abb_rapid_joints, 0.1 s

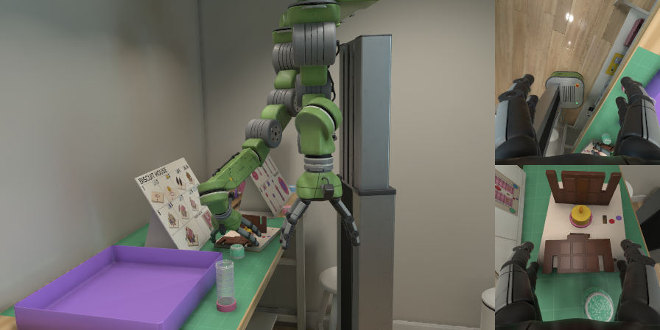R joints -52 18 26 24 114 140 18, 309 13 39, -24 -63 -74, -94 35 1, 126, tips 19 -74 146, 18 74 147, -18 74 146, -18 -74 147. L joints 80 -44 75 78 127 139 -133, 132 494 189, 0 0 -100, 100 1 0, 126, tips 18 74 147, 18 -74 147, -18 -74 147, -18 74 147. Torso joints 839. Base. Camera 309 1351 496, -4 -99 -16, -100 4 -3
T_ROB_R: MoveAbsJ [-51.9,18.2,26.4,24.1,113.9,139.9,18.4], vmax, fine, tool0;
T_ROB_R: g_MoveTo 126.1;
T_ROB_R: Set_thumb [18.8,-74.3,146.5];
T_ROB_R: Set_index [18.4,74.0,146.9];
T_ROB_R: Set_middle [-18.4,74.5,146.4];
T_ROB_R: Set_ring [-18.4,-74.2,146.7];
T_ROB_L: MoveAbsJ [80.2,-44.5,75.3,77.5,126.8,139.1,-133.1], vmax, fine, tool0;
T_ROB_L: g_MoveTo 126.1;
T_ROB_L: Set_thumb [18.4,74.0,146.6];
T_ROB_L: Set_index [18.4,-74.1,146.5];
T_ROB_L: Set_middle [-18.4,-74.1,146.5];
T_ROB_L: Set_ring [-18.4,74.1,146.5];
Set_torso [839.1];
Set_base [0.0,0.0,0.0];

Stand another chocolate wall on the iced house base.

T_ROB_R: MoveAbsJ [-52.1,18.5,25.6,24.1,114.1,139.5,19.1], vmax, fine, tool0;
T_ROB_R: Set_thumb [18.8,-71.3,146.5];
T_ROB_R: Set_index [18.4,71.0,146.9];
T_ROB_R: Set_middle [-18.4,71.2,146.5];
T_ROB_R: Set_ring [-18.4,-71.4,146.6];
T_ROB_L: MoveAbsJ [80.2,-44.4,75.3,77.3,126.8,139.2,-133.1], vmax, fine, tool0;
Set_base [-0.1,0.1,0.0];
